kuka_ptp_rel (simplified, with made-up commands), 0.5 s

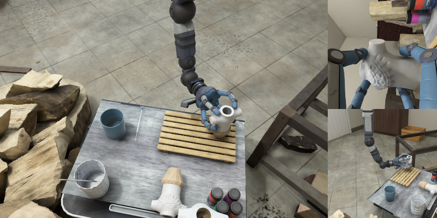R joints -16 -13 43 2 71 -133, 301 81 137, 95 26 20, -6 73 -69, 80, tips 0 -47 146, 52 0 146, -1 50 146, -45 1 146. Torso joints 25. Base. Camera 745 -207 815, -59 10 -80, 15 99 1

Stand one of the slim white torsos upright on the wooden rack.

PTP_REL {A1 0.16, A2 -0.16, A3 0.12, A4 -0.48, A5 0.03, A6 -0.42}
GRIP(83.8)
SET_thumb({thumb_x -1.0, thumb_y -12.7, thumb_z 2.1})
SET_index({index_x 30.4, index_y -9.9, index_z 7.4})
SET_middle({middle_x -10.3, middle_y 26.8, middle_z 6.5})
SET_ring({ring_x -16.6, ring_y 0.2, ring_z 3.5})
